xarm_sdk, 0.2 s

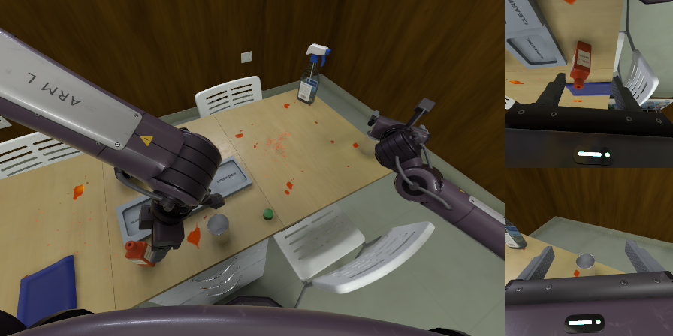R 618 -392 222, 83 -47 -29, -50 -87 0, 110. L 278 218 157, -16 47 -87, -95 -33 0, 70. Base. Camera 130 2 611, 61 3 -79, 4 -100 0
right.set_servo_cartesian([618.0, -391.8, 221.5, -179.4, -72.9, -30.4])
right.set_gripper_position(850)
left.set_servo_cartesian([278.4, 218.3, 157.1, -179.7, 29.9, -70.9])
left.set_gripper_position(544)
base.move(0.0, 0.0, 0.0)

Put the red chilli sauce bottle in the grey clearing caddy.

right.set_servo_cartesian([618.1, -392.1, 221.3, -179.3, -73.0, -30.5])
left.set_servo_cartesian([284.0, 226.9, 160.8, -179.7, 30.0, -61.9])
base.move(0.1, 0.0, 0.0)
